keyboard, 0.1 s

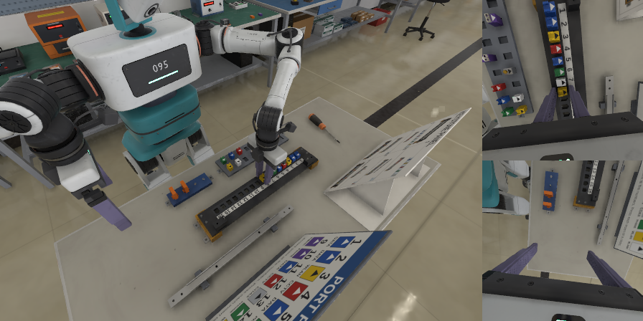R -297 431 247, 0 100 0, 61 0 -79, 128. L 70 622 451, 0 100 0, 62 0 -79, 32. Base. Camera 679, -1 76 65, 100 1 0

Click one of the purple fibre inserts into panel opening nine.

L> r10 w1
